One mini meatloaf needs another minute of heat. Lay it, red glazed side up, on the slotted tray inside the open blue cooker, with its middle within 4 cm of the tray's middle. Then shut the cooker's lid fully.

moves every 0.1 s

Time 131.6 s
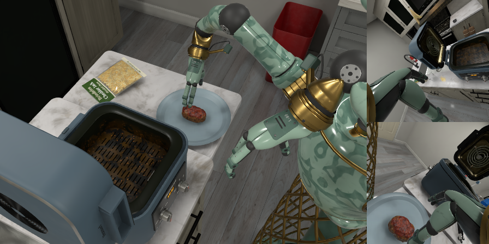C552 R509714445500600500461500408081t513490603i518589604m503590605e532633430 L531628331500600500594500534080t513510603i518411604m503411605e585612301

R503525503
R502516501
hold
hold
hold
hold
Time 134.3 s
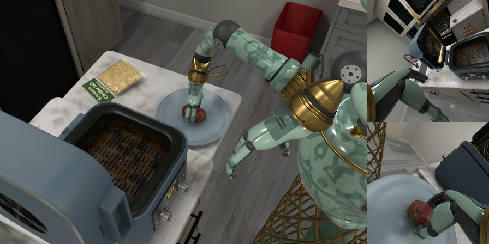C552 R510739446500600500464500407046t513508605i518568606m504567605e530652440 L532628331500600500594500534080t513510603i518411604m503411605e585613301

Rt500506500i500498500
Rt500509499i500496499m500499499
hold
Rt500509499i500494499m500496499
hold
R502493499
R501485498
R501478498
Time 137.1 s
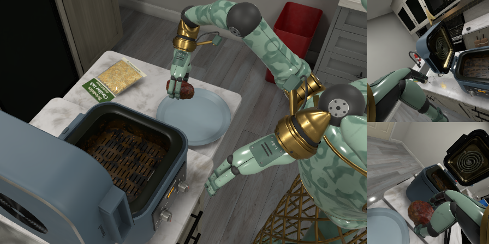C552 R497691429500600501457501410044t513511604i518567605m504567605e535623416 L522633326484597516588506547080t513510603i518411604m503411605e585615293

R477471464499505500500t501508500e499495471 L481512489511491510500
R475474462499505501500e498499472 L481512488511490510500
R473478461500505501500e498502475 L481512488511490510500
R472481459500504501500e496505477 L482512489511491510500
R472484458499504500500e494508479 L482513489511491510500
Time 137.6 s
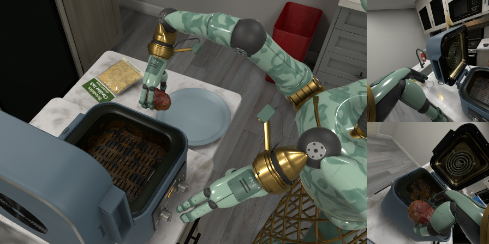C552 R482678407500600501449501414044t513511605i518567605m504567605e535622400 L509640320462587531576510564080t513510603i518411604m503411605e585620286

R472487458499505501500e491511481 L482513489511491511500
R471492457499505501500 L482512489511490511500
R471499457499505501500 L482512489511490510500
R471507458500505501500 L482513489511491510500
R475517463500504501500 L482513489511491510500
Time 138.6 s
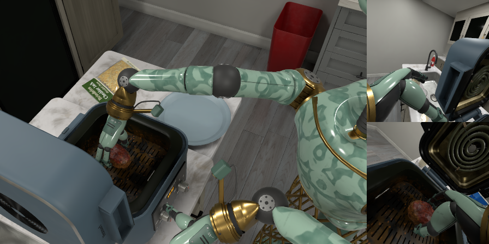C552 R459696376500600500441500419044t513511605i518567605m504567605e524640388 L488652310425553541549501587080t513510603i518411604m503411605e577630280

R503521500 L495504497504497504500
R503514500 L499502498
R503509501
hold
hold
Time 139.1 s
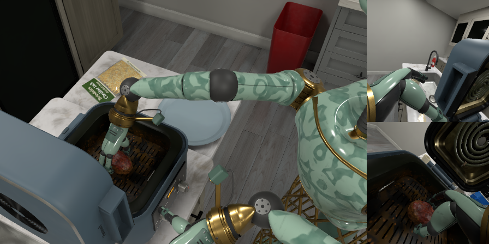C552 R459702376500600500441500419044t513511605i518567605m504567605e523643387 L486653309423550541547500588080t513510603i518411604m503411605e576632279

hold
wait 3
R503501501 L502499500500499500500
R504501502
L502500501
hold
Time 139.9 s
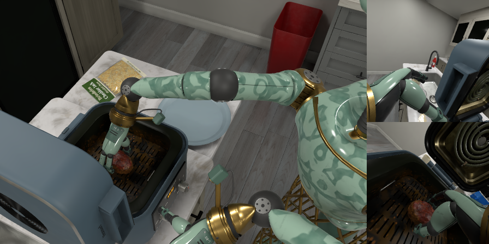C552 R460702376500600500441500419044t513511605i518567605m504567605e523643387 L487653309423550540546500589080t513510603i518411604m503411605e576631280

hold
Rt500506499i500496500m500498500 L493500505t500496501i500504501m500504500
R502500500t500502500i500499500m500499500 L485500509m500505500
Rt500499500i500501500m500501500 L481500512t500496501i500506501m500505500
R502500501t500498500i500502500m500502500 L480500513t500494500i500505500m500505500
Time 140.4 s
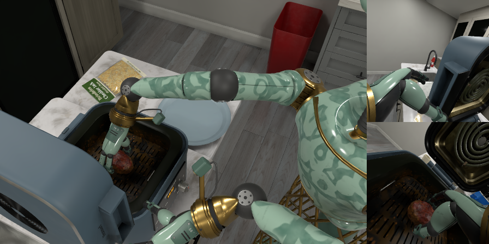C552 R460702376500600501441500419046t513509605i518568605m504568605e523643387 L479653313423550540546500589077t513506604i518417606m504416605e571631284

R502499501t500497500i500503500m500504500 L483500511t500494500i500505500m500505500
R503497500t500496500i500504500m500504500 L488500507i500504500m500505500
R503492500t500490500i500510500m500511500 L495499503t500495500i500504500m500505500
R504485500 Lt500495500i500504500m500505500
R505477501 Lt500495500i500504500m500505500
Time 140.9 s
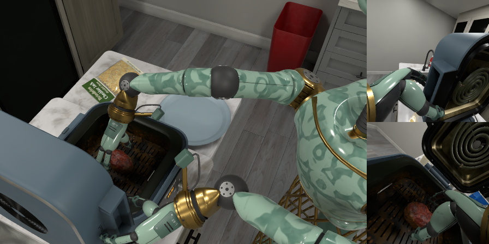C552 R459697377500600500441500419067t513500605i518579605m503579605e524641388 L474653316423550540546500589061t513497604i518424605m504424605e566632289

R506472503 Lt500495500i500504500m500505500
R508467508 Lt500495500i500504500m500505500
R510463514 Lt500495500i500504500m500505500
R515466524e505486509 Lt500495500i500505500m500505500
R520472533e507485511 Lt500496500i500505500m500505500
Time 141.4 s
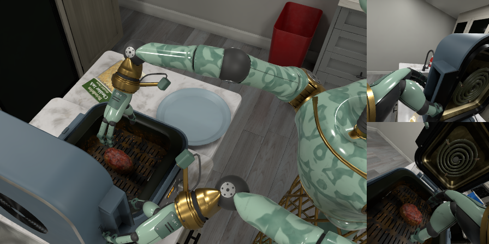C552 R464679386500600500441500419069t513498605i518579605m503580605e528632391 L474653316423550540546500589047t513490604i517431605m504431605e566632289

R524482539t500501500e507485514 Lt500496500i500505500m500505500
R526491543e506488516 Lt500501500i500505500m500505500
R526498545e504491518 Li500505500m499500500
R526504544 Lt500495500i500503500m500501500
R526507543 Lt501483498i500509499m500505499
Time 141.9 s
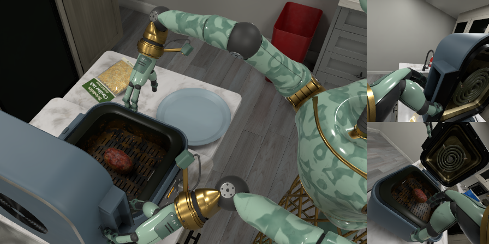C552 R477676409499600500441499419068t513499605i518579605m503580605e533623400 L474653316423550540546500589042t513489605i518435606m503434605e566632289

R525508542 Lt502474495i500515497m500509498
R522509538 Lt502473493i500518495m500509497
R519508532 Lt502473493i499520495m500512497
R516506526e496505514 Lt502473493
R513505520
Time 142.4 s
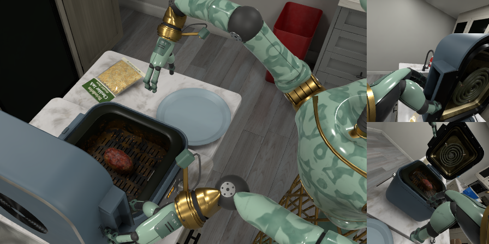C552 R487680428500600500441500419068t513499605i518579605m503580605e535622411 L474653316423550540546500589039t513487605i517435605m503435605e566632289

R508504511
hold
hold
hold
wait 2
R502499498 L503501499
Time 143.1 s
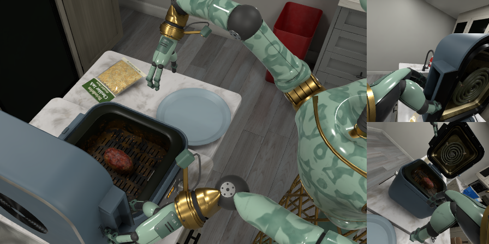C552 R488681430500600500441500419068t513499605i518579605m503580605e535622413 L474653316423550540546500589039t513487605i517436605m503435605e566632289

hold
R502499498
hold
hold
hold
Le493514496
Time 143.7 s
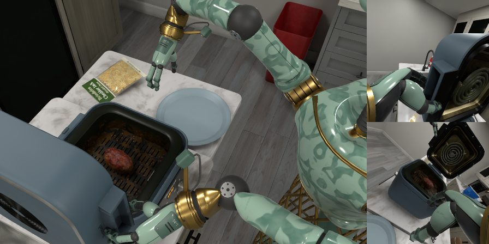C552 R488680430500600500441500419068t513499605i518579605m503580605e535622412 L474653316423550540546501589039t513487605i517435605m503435605e566632289

Le488525492
Le487528493
Le487528496
Le488529498
Le488529501
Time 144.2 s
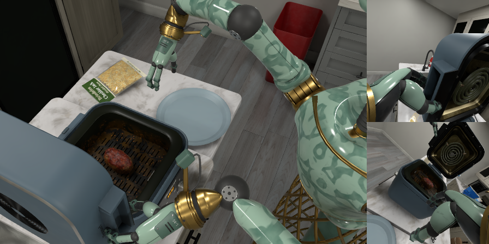C552 R488680430500600500441500419068t513499605i518579605m503580605e535622412 L474653316423550540547500589039t513487605i517436605m503435605e561646284

Le488529504
Le488528507
Le489526509
Le489528513
L503500499e489527515
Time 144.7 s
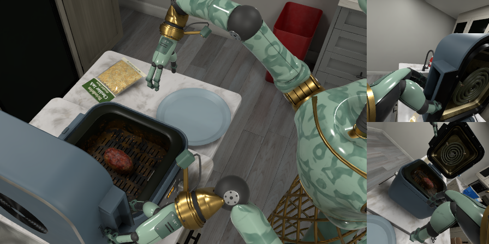C552 R488681430500600500441500419068t513499605i518579605m503580605e535622412 L474653316423550540547500588039t513487605i517436605m503435605e556660287

Le490524519
L504500502499500501500e493518515
R502500499 L507500506496500503500e497508507
L510499512492500504500t501473492m501511497e499499502
L513498518490500505500e499494501
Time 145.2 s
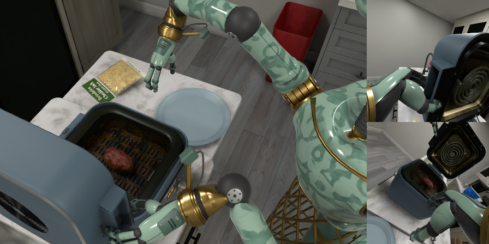C552 R487681428500600501441501419068t513499605i518579605m503580605e535622412 L475653317421550536546509588038t515484604i517433606m503433606e553667292

L516498524488500507500t498476493i500523494m501514496e500496500
L518499528485501508500e498500504
R504499502 L518501529484501508500
L517504527484500508500
L516506524484500508500
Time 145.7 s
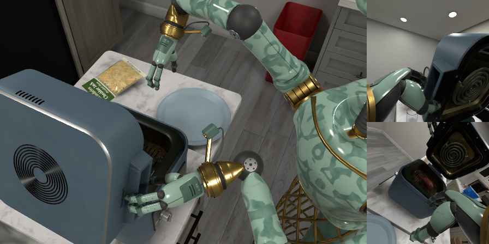C552 R488680430500600500441500419068t513499605i518579605m503580605e536622412 L482654331414546522542540581039t513486604i518434605m504434606e552667294

R501500498 L515508522483501509500
R502500498 L515510521483501509500i499521495
L515512521484501508500e497511511
L514514520484500508500
L514516519483500508500t501473493i500519495m500511497
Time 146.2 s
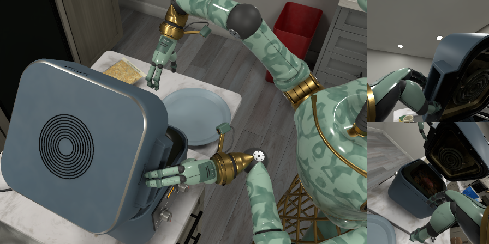C552 R488680430500600500441500419068t513499605i518579605m503580605e535621412 L488660343407535509532570563039t512487604i518436605m504435605e550670300

L513517518483501508500
L512518516484501509500
L511519514484500509500
L511520513484500508500
L510521512484500508500
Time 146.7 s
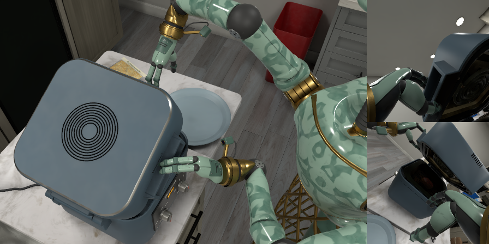C552 R488681430500600500441500419068t513499605i518579605m503580605e535621412 L493671352402521500519591537039t512489604i519437605m504436605e549673305

L509522511484500508500t502470492i498517496e500512512
L509522509484500508500e502517510
L508521507485500508500e503516508
R503499498 L507519505486500507500e504516505
L506517503488500506500e505517504
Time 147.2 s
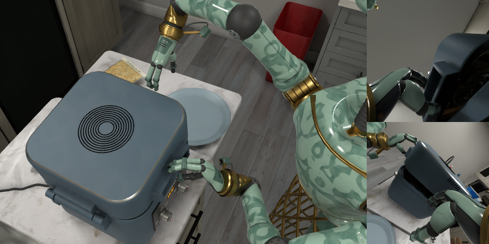C552 R487680430500600500441500419068t513499605i518579605m503580605e535621411 L495683357400505496505599510039t512489604i517438605m504437605e550681310

L505513502491500505500e505515503
L505510501493500504500e504511503
L504510500495500502500t504470492e503509503
L504510500e504510503
L504512500t503473493i500520495m500512497e504511504
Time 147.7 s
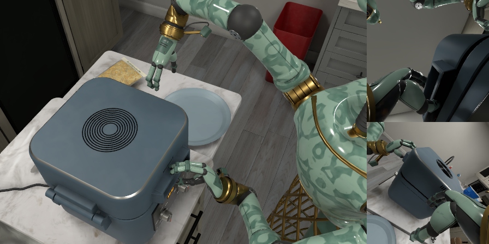C552 R488680429500600500441500419068t513499605i518579605m503580605e535621412 L496688358400499496499600500039t513482604i517431606m503430606e553687310

L503514500
L503513500
hold
L502505500
L502497499
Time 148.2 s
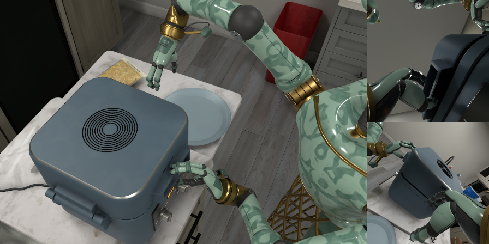C552 R488680429500600500441500419068t513499605i518579605m503580605e535622412 L496689358400499496499600500039t513478604i518426606m503426607e553689311

L503493499
Lt502478493i500525496m500517497
Lt502476492i500520496m500513497
hold
hold
L503499500t501487497i500510499m500506499
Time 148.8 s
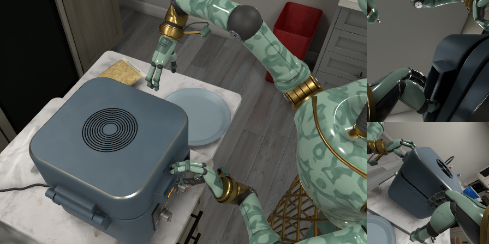C552 R488680430500600500441500419068t513499605i518579605m503580605e535622412 L496687358400500496500600500039t513483604i518432606m503431606e553688310

Lt500500501i500499500m500500501
Lt500501500i500498500m500498500
Lt500502500i500497500m500497500
Lt500502499i500496500m500496499
Lt501510500i500493500m500493499
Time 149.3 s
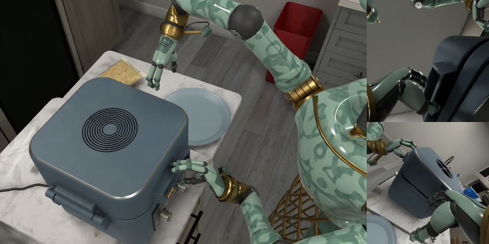C552 R488680430500600500441500419068t513499605i518579605m503580605e535622412 L497687358400500496500600500047t512488604i518427606m503427606e553688310

Lt501513500i500492500m500493499
Lt500510500i500496499m501496499
hold
Lt500501500i500501500
L502499499
Lm500501500
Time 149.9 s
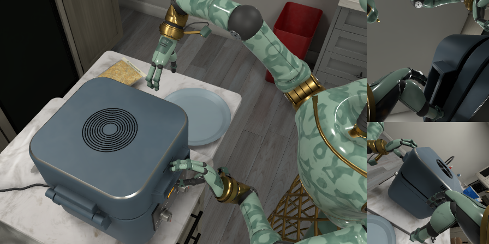C552 R488680430500600500441500419068t513499605i518579605m503580605e535622412 L496687358400500496500600500063t513499604i518423605m504422605e552687310

L505498497
L511498494
L516498492e503502490
L520497489e506506486
L523495487e509509483
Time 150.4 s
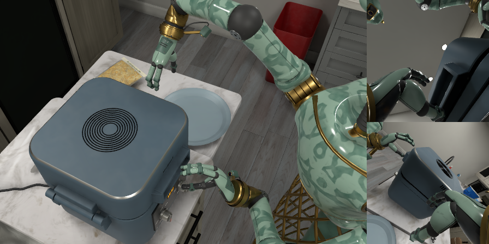C552 R488680430500600500441500419068t513499605i518579605m503580605e535622412 L504686354400500496500600500063t513499604i518423605m504423605e554688305

L525492487e511510481
L523490489e511510483
L519490490e511509486
L513493493e508506491
L506497497
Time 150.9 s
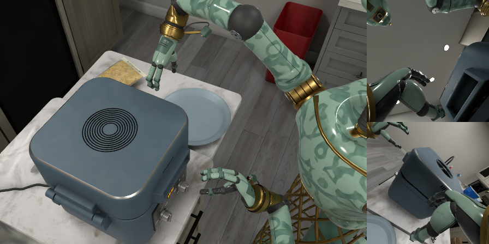C552 R488680429500600500441500419068t513499605i518579605m503580605e535622412 L513681349400500496500600500063t513499604i518423605m504423605e560693296

hold
hold
hold
hold
hold
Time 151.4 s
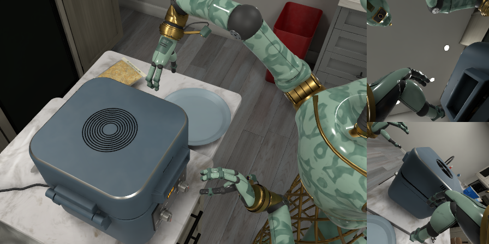C552 R488680430500600500441500419068t513499605i518579605m503580605e535622412 L513681349400500496500600500063t513499604i518423605m504423605e560693296

hold
hold
hold
hold
hold
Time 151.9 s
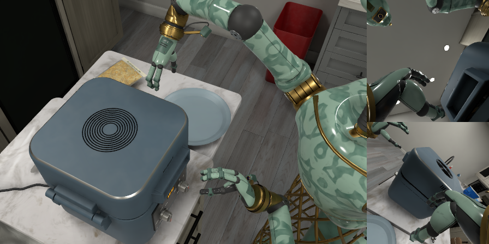C552 R488680430500600500441500419068t513499605i518579605m503580605e535622412 L513681349400500496500600500063t513499604i518423605m504423605e560693296

done
